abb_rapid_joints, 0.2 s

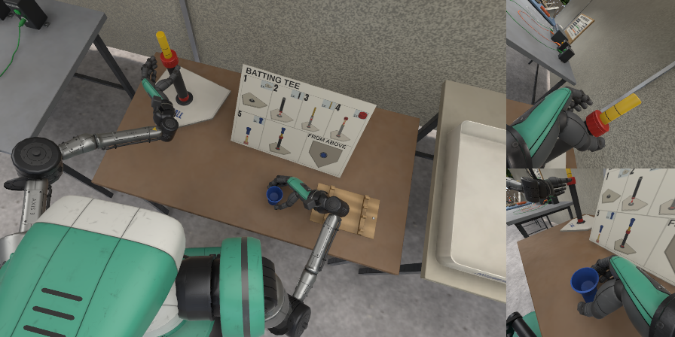R joints -11 16 39 115 82 -92 -14, 339 -306 50, -15 70 -70, 98 21 0, 56, tips 15 11 125, 21 82 125, 4 82 125, -13 83 122, -28 85 110. L joints 104 14 -117 82 1 -80 -153, 729 30 249, 92 -40 0, -40 -92 0, 70, tips 15 -5 125, 21 -89 125, 4 -89 125, -13 -90 121, -27 -91 108. Torso joints 175. Base. Camera 84 -221 1057, 33 -1 -94, -4 -100 0
T_ROB_R: MoveAbsJ [-10.6,15.9,38.8,114.8,82.4,-91.5,-14.5], vmax, fine, tool0;
T_ROB_R: g_MoveTo 55.9;
T_ROB_R: Set_thumb [15.3,11.1,124.7];
T_ROB_R: Set_index [21.5,82.0,125.3];
T_ROB_R: Set_middle [4.0,82.0,125.2];
T_ROB_R: Set_ring [-12.5,82.6,121.6];
T_ROB_R: Set_little [-27.6,85.0,109.6];
T_ROB_L: MoveAbsJ [103.8,14.4,-117.5,81.8,1.1,-80.2,-153.3], vmax, fine, tool0;
T_ROB_L: g_MoveTo 69.7;
T_ROB_L: Set_thumb [15.0,-4.6,124.7];
T_ROB_L: Set_index [21.0,-89.3,125.5];
T_ROB_L: Set_middle [3.9,-89.2,125.3];
T_ROB_L: Set_ring [-12.6,-90.0,121.2];
T_ROB_L: Set_little [-27.3,-91.3,108.4];
Set_torso [174.5];
Set_base [0.0,0.0,0.0];

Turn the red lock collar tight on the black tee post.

T_ROB_R: MoveAbsJ [-10.5,15.9,38.8,114.8,82.3,-91.5,-14.5], vmax, fine, tool0;
T_ROB_R: g_MoveTo 55.6;
T_ROB_R: Set_index [21.5,82.2,125.3];
T_ROB_R: Set_middle [4.0,81.7,125.2];
T_ROB_R: Set_ring [-12.5,82.7,121.6];
T_ROB_L: MoveAbsJ [101.4,6.7,-116.0,69.7,2.2,-76.0,-154.6], vmax, fine, tool0;
T_ROB_L: g_MoveTo 69.5;
T_ROB_L: Set_thumb [15.0,-4.6,124.4];
T_ROB_L: Set_index [21.0,-89.2,124.8];
T_ROB_L: Set_middle [3.9,-88.9,125.3];
T_ROB_L: Set_little [-27.4,-91.9,108.5];
Set_base [-0.1,0.0,0.0];
